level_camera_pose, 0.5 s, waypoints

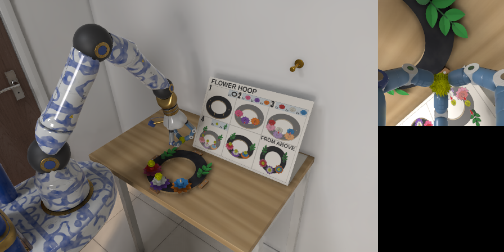R -84 703 947, 18 98 7, 48 -15 86, 21, tips 0 -18 132, 16 9 132, -16 9 132. Base. Camera 777, -5 56 83, 100 8 0
R479676487518598507548485586021t500500500i500500500m500500500 B500500500

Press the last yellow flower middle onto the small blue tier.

R483676451516598506548486586006t500513490i482489485m519489485
